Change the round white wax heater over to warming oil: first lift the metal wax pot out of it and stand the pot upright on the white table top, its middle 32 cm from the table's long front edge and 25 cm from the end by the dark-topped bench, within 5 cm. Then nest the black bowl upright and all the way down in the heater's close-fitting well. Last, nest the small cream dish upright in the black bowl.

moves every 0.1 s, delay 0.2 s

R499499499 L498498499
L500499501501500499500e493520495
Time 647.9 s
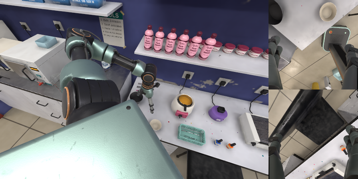C550 R636661232500600500454500589126t500425646i512574647m488574647e568622196 L516650350500600500546500411126t500575645i512426647m488426647e443559356

L504500502e484554483
L510502503502499498500e488576474
L516504505503498497500
R500500498 L523507509503498496500
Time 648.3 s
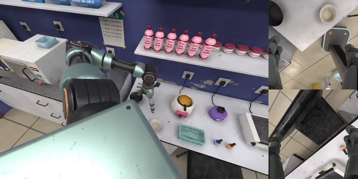C550 R636662232500600500454500589126t500425646i512574647m488574647e568622196 L517651351501600501547500412126t500575645i512426647m488426647e440570352

R501500498 L530508511504498496500
L536510513505498495500
L540511515506497494500
L543513517507497493500
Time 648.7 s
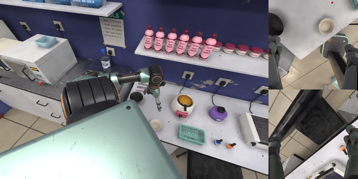C550 R636662232500600500454500589126t500425646i512574647m488574647e568622196 L529655356507600505549501413126t500575645i512426647m488426647e446601339

L544513517507497493500
L544513518507496493500
L544512519508496492500
L544512518508497492500
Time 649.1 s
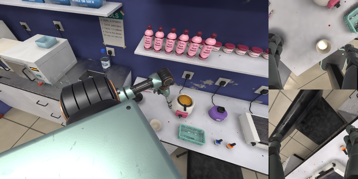C550 R636662232500600500454500589126t500425646i512574647m488574647e568622196 L549661364516598514554503416126t500575645i512426647m488426647e464619327

L544513519507497492500
L543513519507497493500
L543513519507497492500
L543512519507496492500
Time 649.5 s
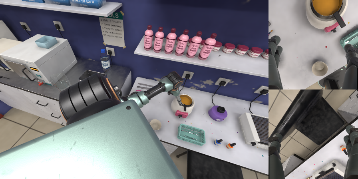C550 R636662232500600500454500589126t500425646i512574647m488574647e567622197 L568667373525594524558505419126t500575645i512426647m488426647e483624320

L540511518507496493500
L537510516506497493500
L528508513505498494500
L519505510504498496500
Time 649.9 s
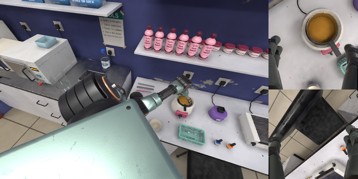C550 R636662232500600500454500589126t500425646i512574647m488574647e567622196 L585672380532589532562506422126t500575645i512426647m488426647e500621317

L512503507503498497500
L507501505
L502500502501500498500
hold
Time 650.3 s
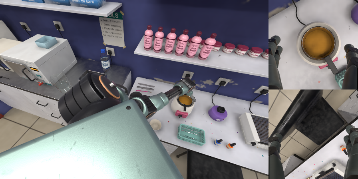C550 R636662232500600500454500589126t500425646i512574647m488574647e567622196 L596675385536585538565507424126t500575645i512426647m488426647e509617318

hold
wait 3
L498498499
hold
hold
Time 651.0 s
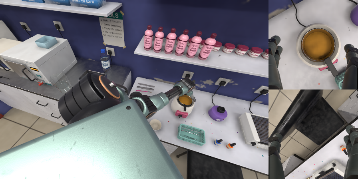C550 R636662232500600500454500589126t500425646i512574647m488574647e567622196 L597675385537584538564506424126t500575645i512426647m488426647e509617318

L502505499t500497500i500503500m500503500
L505512499t500495500i500505500m500505500
L508519499500501500500t500497501i500502501m500502501
L510525499t500486504i500510503m500510503
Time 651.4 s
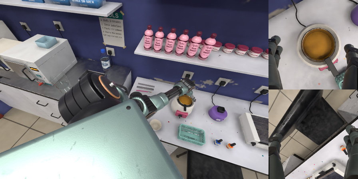C550 R636662232500600500454500589126t500425646i512574647m488574647e567622196 L597676385537584538565506424126t500574646i512427647m488427647e510617318

L507523499500501500500t500497501i500503501m500503501
L503519498500501500500t500489502i500510502m500510502
L501515498t500483502i500514502m500514502
L499511498t500502499i500498499m500498499
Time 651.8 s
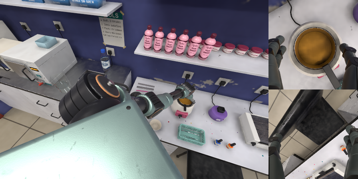C550 R636662232500600500454500589126t500425646i512574647m488574647e567622196 L601686386537585538564506423112t500564648i512435649m488435649e517612319

L497505499t500512496i500491497m500491497
Lt500515496m500490497
Lt500508497m500494498
Lt500501499m500498499
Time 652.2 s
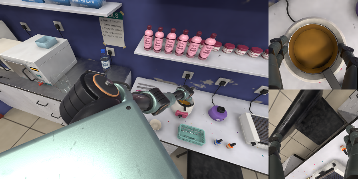C550 R636662232500600500454500589126t500425646i512574647m488574647e567622197 L601692385538585538563506423110t500564648i512437649m488436648e522607321

hold
hold
L498497498
L498497497
hold
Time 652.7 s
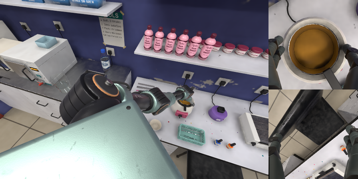C550 R636662232500600500454500589126t500425646i512574647m488574647e567622196 L601692385538585538563506423121t500570645i512432647m488431646e522607320

hold
hold
Lt500489502i500503500m500512502
Lt500488502m500517503
Lt500489501m500516502
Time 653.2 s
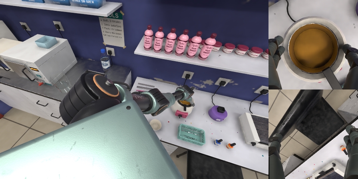C550 R636662232500600500454500589126t500425646i512574647m488574647e567622196 L601692385538585538563506423121t500570645i512432647m488431646e521608320

Lt500492500m500513500
Lt500492500m500516501
Lt500490500m500521501
L498497498t500487500m500524501
Lt500484501
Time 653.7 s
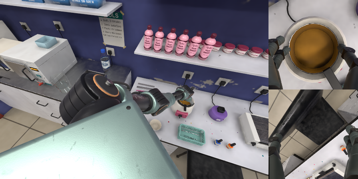C550 R636662232500600500454500589126t500425646i512574647m488574647e567622196 L601692385538585538563506423104t500560646i512435647m488443648e521608320

Lt500479501
Lt500474502
hold
hold
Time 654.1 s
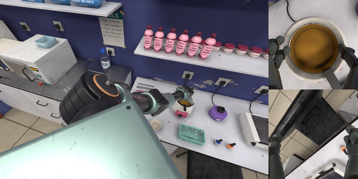C550 R636662232500600500454500589126t500425646i512574647m488574647e567622196 L601692385537585538563506423102t500559646i512435647m488443648e521608320

hold
hold
L498498500
hold
L498498500
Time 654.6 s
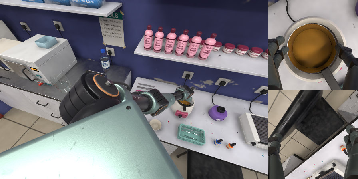C550 R636662232500600500454500589126t500425646i512574647m488574647e567622196 L601692385538585537563506423100t500555647i512435647m488440648e521608320

hold
hold
hold
L498497499
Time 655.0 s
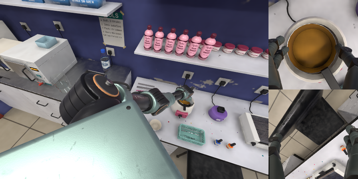C550 R636662232500600500454500589126t500425646i512574647m488574647e567622196 L601692385538585537563506423100t500555647i512435647m488440648e521608320

hold
L498496499
L498494499
L498490499
L498485499
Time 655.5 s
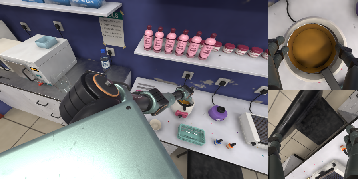C550 R636662232500600500454500589126t500425646i512574647m488574647e567622196 L601692385538585537563506423100t500555647i512435647m488440648e520608320

L498481499
L499476499
L499472499
L498469498
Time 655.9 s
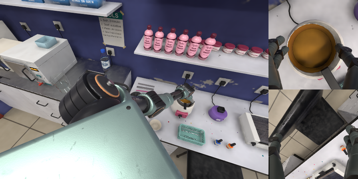C550 R636662232500600500454500589126t500425646i512574647m488574647e567622196 L601688385538585538563506423100t500555647i512435647m488440648e517612319

L498470498
L499476499
L500483499
L499490499
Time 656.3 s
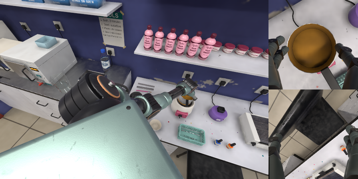C550 R636662232500600500454500589126t500425646i512574647m488574647e567622196 L601675385538585538563506423100t500555647i512435647m488440648e513615318

hold
hold
hold
hold
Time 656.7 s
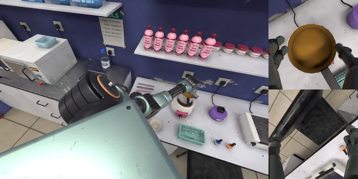C550 R636662232500600500454500589126t500425646i512574647m488574647e567622196 L601671385538585538563506423100t500555647i512435647m488439648e512615318

hold
L501498498
hold
hold
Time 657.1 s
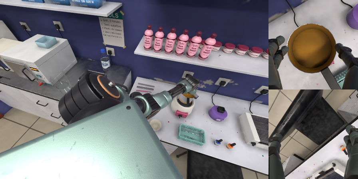C550 R636662232500600500454500589126t500425646i512574647m488574647e567622196 L601671385538585538563506423100t500555647i512435647m488439648e513615318

hold
L491497501501499500500
L482497504501497500500
L471497507500495500500
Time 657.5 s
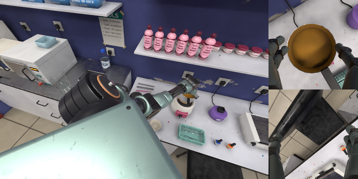C550 R636662232500600500454500589126t500425646i512574647m488574647e567622196 L601671385538585538563506423100t500555647i512435647m488439648e513615318

L463496510500494500500
L456497513500493500500
L452497514500492500500
L450500515500492500500
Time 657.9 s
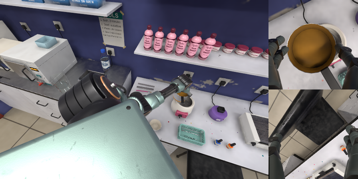C550 R636662232500600500454500589126t500425646i512574647m488574647e567622196 L588671389534585541569507428100t500555647i512435647m488439648e503619319

L450504515500493500500
L453509514500494500500
L454513513500495500500
L458519512500495501500
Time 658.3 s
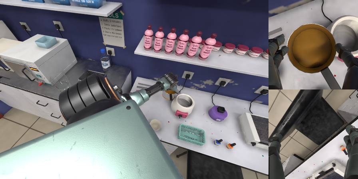C550 R636662232500600500454500589126t500425646i512574647m488574647e567622196 L569672395530585544576506435100t500554647i512435647m488439648e485622323

L463524510500496501500
L472529507501497500500
L479533505501497500500
L488535501
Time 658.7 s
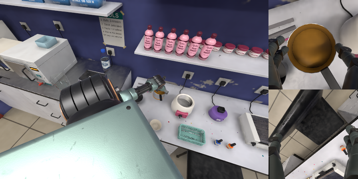C550 R636662232500600500454500589126t500425646i512574647m488574647e568622196 L549683401526585546581507441100t500554647i512435647m488439648e472620326

L495532500
L498525499
L499518498
L499512498
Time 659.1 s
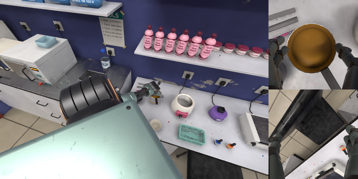C550 R636662232500600500454500589126t500425646i512574647m488574647e567622196 L545698403525585547582507443100t500554647i512435647m488439648e474622324

L499507498
L499502498
hold
hold
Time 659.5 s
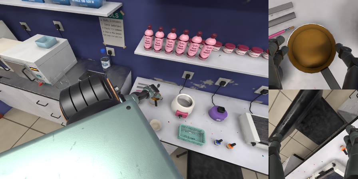C550 R636662232500600500454500589126t500425646i512574647m488574647e567622196 L545704403526585547582507443100t500554647i512435647m488439648e478622323

hold
L500499499t500490501m500514502
Lt500501500m500501500
Lt500502500i500498500m500499500
L499499499500500500500t500503500i500497500m500498500
Lt500503500i500495500m500497501
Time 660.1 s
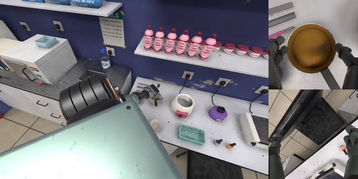C550 R636662232500600500454500589126t500425646i512574647m488574647e567622196 L545704403526584547582507443101t500554647i512435647m488438648e479622323

Lt500511500i500494500m500492500
Lt500512500i500495500m500492500
Lt500512499m500494499
Lt500509498
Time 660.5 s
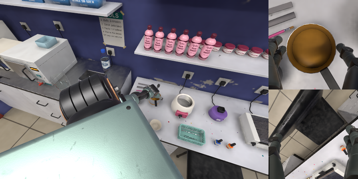C550 R636662232500600500454500589126t500425646i512574647m488574647e567622196 L545704403526585547582507443112t500560648i512429647m488433648e478622323

hold
Lm500499500
hold
hold
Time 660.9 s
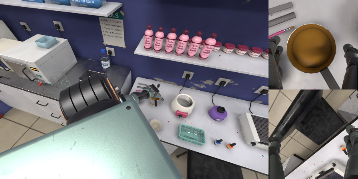C550 R636662232500600500454500589126t500425646i512574647m488574647e567622196 L545704403526585547582507443126t500574646i512426647m488427647e478622323

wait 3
L500489498
L498479499
L489472500
L479472499499499500500
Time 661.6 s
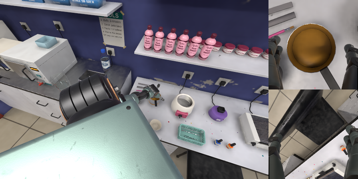C550 R636662232500600500454500589126t500425646i512574647m488574647e567622196 L545704403525585547582507443126t500575645i512426647m488426647e477622323

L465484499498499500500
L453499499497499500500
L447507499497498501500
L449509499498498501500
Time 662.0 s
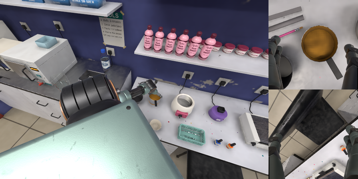C550 R636662232500600500454500589126t500425646i512574647m488574647e567622196 L536693403525585546583506444126t500575645i512426647m488426647e463620326

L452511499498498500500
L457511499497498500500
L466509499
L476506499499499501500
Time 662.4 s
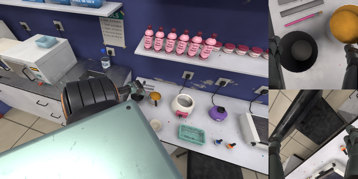C550 R636662232500600500454500589126t500425646i512574647m488574647e568622196 L514698402523587543584505446126t500575645i512426647m488426647e447612328

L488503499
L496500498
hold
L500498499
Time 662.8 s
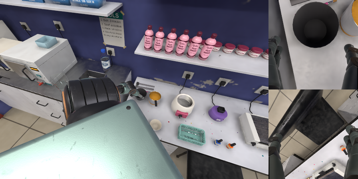C550 R636662232500600500454500589126t500425646i512574647m488574647e568622196 L503701402521588542585504447126t500575645i512426647m488426647e442609329

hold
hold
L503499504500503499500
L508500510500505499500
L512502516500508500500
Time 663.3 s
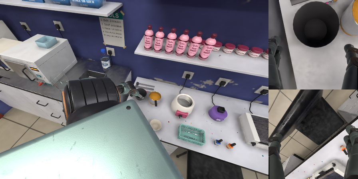C550 R636662232500600500454500589126t500425646i512574647m488574647e568622196 L503701402521588542585504447126t500575645i512426647m488426647e442609329

L514503520500510500500
L513505520500510500500
L511507515500508500500
L506509507501505500500
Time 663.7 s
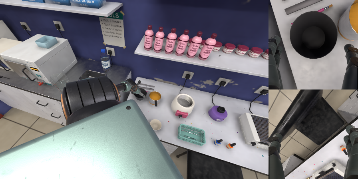C550 R636662232500600500454500589126t500425646i512574647m488574647e568622196 L508703409527588538578503438126t500575645i512426647m488426647e450611331

L501511501
L499512498
L499511499
hold
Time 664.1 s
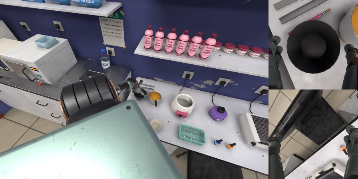C550 R636662232500600500454500589126t500425646i512574647m488574647e568622196 L510707414530588536573503432126t500575645i512426647m488426647e460614333

L500501499
hold
hold
Lt500496500i500504500m500504500
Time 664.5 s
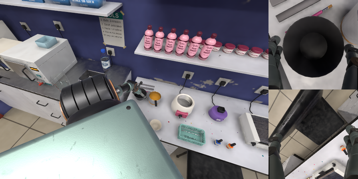C550 R636662232500600500454500589126t500425646i512574647m488574647e568622196 L511711414530588537573504432126t500575645i512426647m488426647e464615333

Lt500488500i500512500m500512500
Lt500488500i500512500
Lt500490499i500511499m500510499
Lt500495500i500505500m500509499
Lt500501501i500502501m500499500
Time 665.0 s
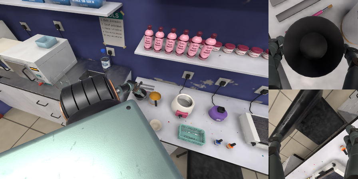C550 R636662232500600500454500589126t500425646i512574647m488574647e568622196 L511711414530588537573504432111t500565646i512437647m488436647e464615333

Lt500496503i500505502m500501501
Lt500491503i500507502m500504502
Lm500506502
Lt500488501i500511501m500509501
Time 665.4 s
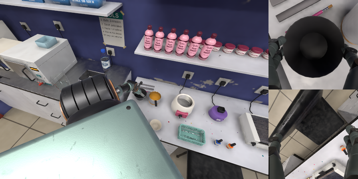C550 R636662232500600500454500589126t500425646i512574647m488574647e568622196 L511711414530588537573504432110t500565646i512438647m488439647e464615333

hold
Li500512501
L500498499500500500500
hold
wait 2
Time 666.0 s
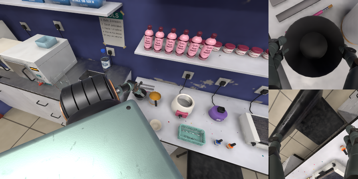C550 R636662232500600500454500589126t500425646i512574647m488574647e568622196 L511711414530588537573504432106t500563646i512438647m488440647e464615333

L500489498
L501479498
L501470498
L503462497
L509459495500501500500
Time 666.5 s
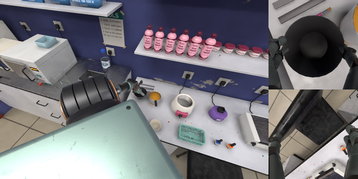C550 R636662232500600500454500589126t500425646i512574647m488574647e567622196 L511708414530588537573504432107t500563646i512438646m488440647e459614333

L517459493500502500500
L526465490500503500500
L535471487500505500500
L541480485499506500500
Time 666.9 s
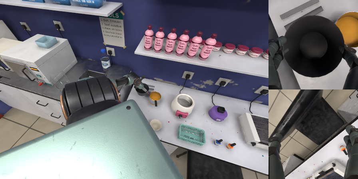C550 R636662232500600500454500589126t500425646i512574647m488574647e568622196 L514692413530588537573504431107t500563646i512439646m488440647e449607336

L545487484499506499500
L548490483500506499500
L548492483500506500500
L547493483500506500500
